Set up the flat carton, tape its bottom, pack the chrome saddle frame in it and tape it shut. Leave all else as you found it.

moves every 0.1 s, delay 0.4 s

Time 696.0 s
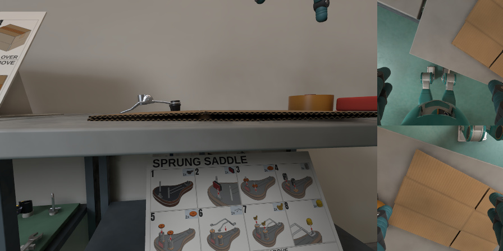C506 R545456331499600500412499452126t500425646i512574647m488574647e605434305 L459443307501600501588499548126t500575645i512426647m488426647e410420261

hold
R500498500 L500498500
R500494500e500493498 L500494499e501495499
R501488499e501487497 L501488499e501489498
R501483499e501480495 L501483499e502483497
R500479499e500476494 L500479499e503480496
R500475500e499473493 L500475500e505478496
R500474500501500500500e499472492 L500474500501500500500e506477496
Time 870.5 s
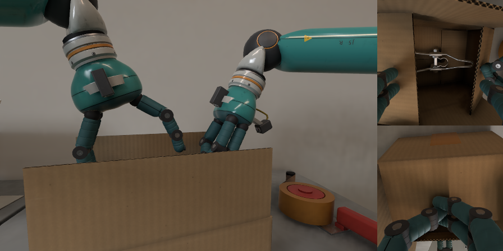C506 R506524329452586485532501405000t500501642i512499644m488498643e604480314 L482520319535593512588463530110t500563645i512436646m488436646e412482260

R519503506 L505511502496500514500
R520500506i500484491 L504510501496500512500
R521490507t500520486i500484491m500484490 L503509501497500507500i500502500
R522481508t500519487i500485492m500484491 L502507500i500501500
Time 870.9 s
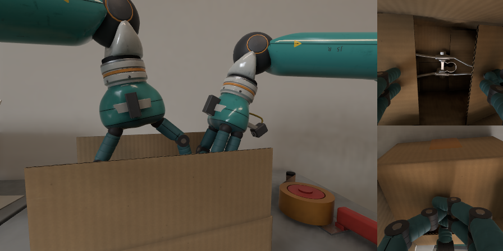C506 R506529329460591487532501405000t500501641i512498643m488498644e601481315 L486529321517598506593482532107t500563645i512440647m488438647e423480265

R523473508499499501500t500505496i500499498m500498498 Lt500501500m500502500
R522468507498499503500t500500499i500502500m500501500 L500505500i500500501m500501500
R518469506498500505500t500482504i500517503m500517503
R513473505498500506500t500476504i500524503m500523502 Lt500502500i500499500
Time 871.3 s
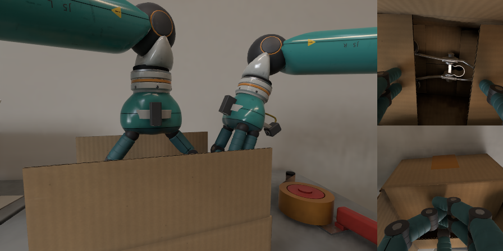C506 R514528332459590487532500405000t500501641i512498643m488498644e607478311 L487532321500600500595500533106t500562645i512440647m488439647e433477269

R503480502t500470504i500531503m500529502 Lm500499500
R494486499499500501500t500467502i500530502m500532501
R487492497t500469500i500531500m500531500 Li500499500m500498500
R484495496t500469500i500530500m500531500
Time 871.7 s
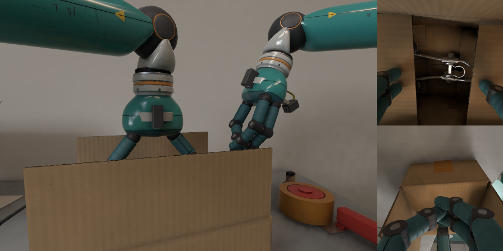C506 R523515335456588485532500405000t500499641i512502644m488502644e613469306 L487533321500600500595500532106t500562645i512440647m488440647e433477269

R484497495t500470499i500530499m500530499 Li500498500
R484497495t500474499i500529498m500524500 Lt500501501
R484497495t500475494i500528492m500527493
R486497496t500476489i500527487m500527487 L499503499500500500500m500499499
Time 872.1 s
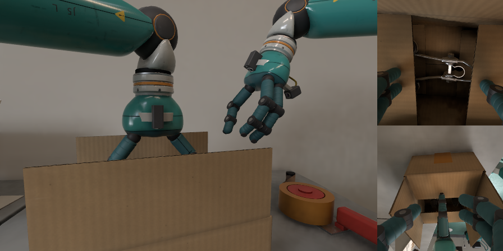C506 R521508334453587484532500405061t500460646i512538648m488538647e613467306 L487533321500600500595500532107t500563645i512440647m488439647e433477269

R492498497t500475483i500528483m500530482
R497500499t500480485 Li500498499
Rt500487489 Lt500500499
Rm500504497
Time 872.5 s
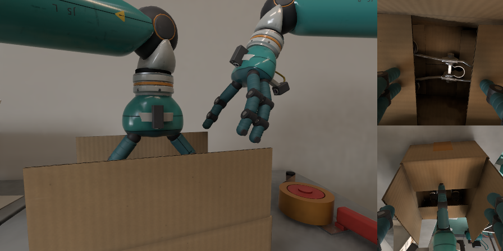C506 R515506332453587484532500405126t500425645i512575646m488572646e608470310 L487533321500600500595500532108t500564646i512438647m488438647e433477269

Rt500498498 Lm500501501
hold
R499505498 Lt500499500
R496517494500501500500 Li500501500
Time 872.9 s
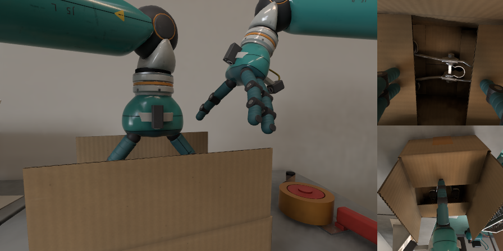C506 R512506331453587484532500405126t500400628i512601630m488600630e607471311 L487533321500600500595500532109t500564646i512438647m488437646e433477269

R492527490500502500500 L500504500
R490530489
R488528492501501500500
R487528494i500497503 Lt500499500
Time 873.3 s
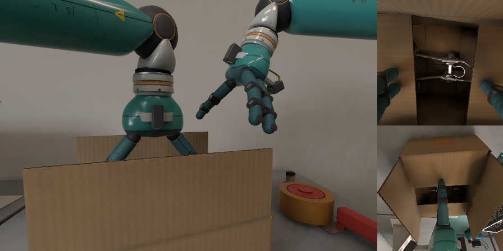C506 R512507331453587484532500405126t500398626i512602629m488601629e607471311 L487533321500600500595500532110t500564645i512437646m488438647e433477269

R486529495500501502500i500495504 Lm500502500
R486531495498500505500i500494504e496515502
R487532495497500507500t500501501i500495504 Lt500498501
R487534494496500508500i500498501 L499503500
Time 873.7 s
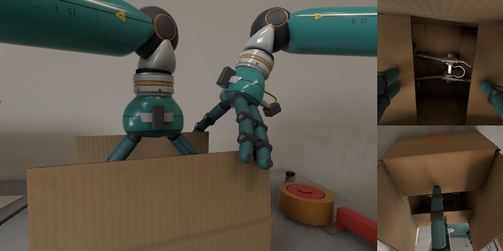C506 R509517327453587485530500405126t500398625i512606625m488601629e606476312 L487533321500600500595500532109t500564645i512438646m488437647e433477269

R489528495496499508500t500502501 L499495500t500495501i500502501m500503501
R493518497497499506500i500501500 L498478500t500487502i500510502m500511502
R496510498498500504500i500502498 L497463499t500473501i500522502m500521502
Ri500502498 L497455499t500462497i500531500m500530500
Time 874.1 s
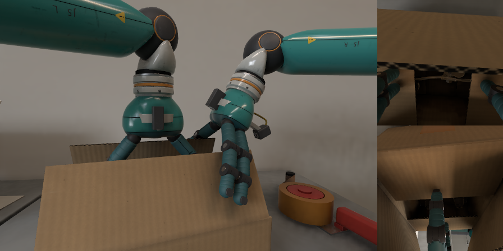C506 R502527325448584485529501404126t500397625i512600630m488601629e605481313 L487533321500600500595500532109t500564645i512438646m488437646e433477269

Ri500502498 L498462499502502500500t500507499i500496499m500496499
R499505499498500502500 L499476500506505501500t500520499
R499505499498500503500i500504497 L501489500510508501500
R499505500498500504500t500499499 L503495500513510501500
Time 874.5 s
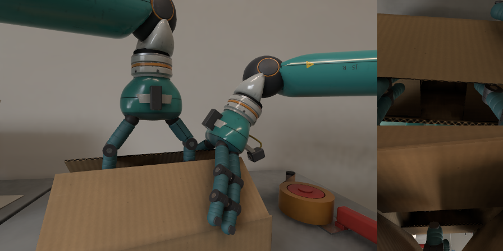C506 R499533324442580483530501405126t500399626i512600630m488601629e605486312 L487526321500600500595500533095t500556647i512443647m488443647e432472269

R500505500498500504500 L504497500514511501500
R500505500498500505500 L506498501514511501500
R500505500498500505500 L507500501514511501500
R501505500498500504500t500498499 L506501501515512501500
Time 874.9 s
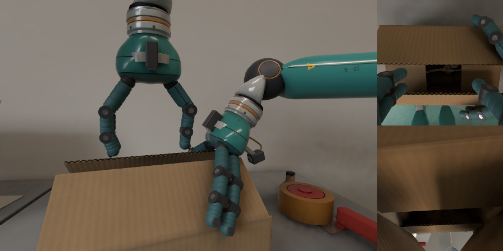C506 R499533324441578482529501404126t500399626i512601629m488601629e605486312 L486513321499600509597498526093t500556646i512446647m488446647e430466268

R501504500498500504500 L506502501515511501500
R501504500498500505500 L505502501514511501500
R501505501497500505500 L506503501514511501500
R501505501497500505500 L507503502514511501500
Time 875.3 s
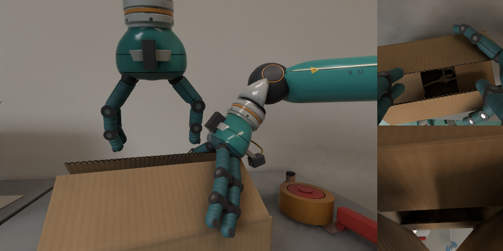C506 R499533324437575481529501404126t500399626i512603628m488601629e607487311 L489511321501595531600497509098t500558646i512444647m488443647e424465266

R501504501498500505500 L507504502514511501500
R501504500498500505500 L506506502514511501500
R501505500498500506500 L505507501514511501500
R501505500498500506500 L504508501514511501500
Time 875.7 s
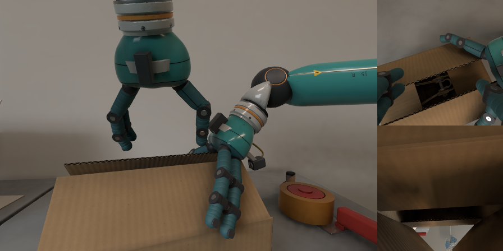C506 R499533324434573480529501404126t500397625i512603628m488601629e608488310 L491511322505588548600498493098t500558646i512443647m488443647e419467264

L505511501511508501500
R501504501498499503500 L506518501505504500500
R504501502t500501500 L506523502
R512493504499500500500 L504527502
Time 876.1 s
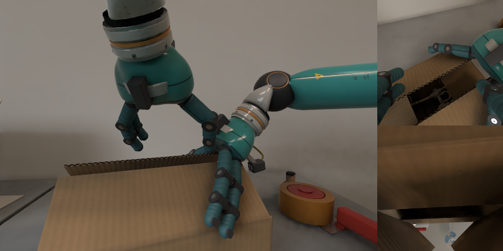C506 R498533324431569479529501404126t500397625i512603628m488601629e609489309 L494513323514574566597504475098t500558646i512443647m488443647e415471262

R520484506500500498500 L502529501
R525479508501500496500i500499500 L500529500
R530480510501500494500i500499500 L499526499m500504501
R535481512502500492500 L499521499499500500500
